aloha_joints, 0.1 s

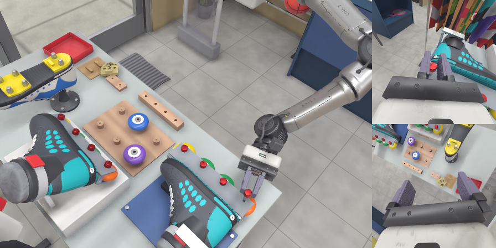R joints 68 50 -38 127 -104 88 33, 485 -192 391, 54 43 -72, 56 -82 -7, 94. L joints 82 72 -115 97 -22 -47 -57, 595 541 148, 92 33 -21, 33 -94 0, 18. Torso joints 381. Camera 988 645 865, -47 -39 -79, -69 72 6
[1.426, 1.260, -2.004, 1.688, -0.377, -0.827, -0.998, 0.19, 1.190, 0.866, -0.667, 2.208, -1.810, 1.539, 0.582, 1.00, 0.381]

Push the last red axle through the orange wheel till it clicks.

[1.418, 1.254, -2.004, 1.684, -0.382, -0.831, -0.991, 0.00, 1.190, 0.867, -0.667, 2.208, -1.810, 1.539, 0.581, 1.00, 0.381]
